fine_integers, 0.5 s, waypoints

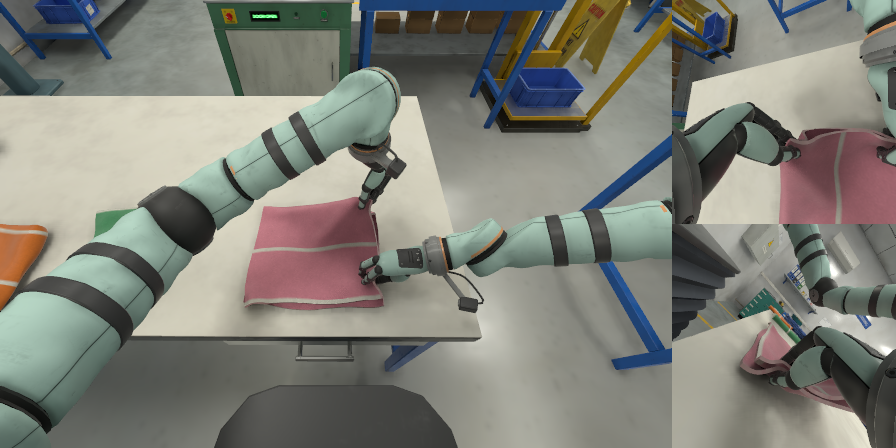R 364 -60 822, 1 50 -87, 0 87 50, 2, tips 10 27 106, 14 43 105, 1 42 107. L 491 -57 895, -31 31 -90, -63 64 44, 1, tips 14 -28 105, 19 -43 106, 4 -42 105. Base. Head 0 46. Camera 166 -2 1307, 56 0 -83, 0 -100 0
36425,-5963,82249,30,30298,8044,226,1045,2741,10573,1410,4265,10536,110,4189,10693,49114,-5748,89536,11076,-26849,-6194,132,1421,-2838,10545,1874,-4268,10571,362,-4193,10505,0,0,0,-2,7983

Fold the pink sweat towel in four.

36434,-6039,82291,55,30296,8063,0,1473,5124,9697,1646,3104,10038,378,3296,10227,49157,-5715,89440,11069,-26850,-6200,0,1439,-4961,9757,1618,-2903,9967,429,-3712,10218,60,-10,-1,-2,7962
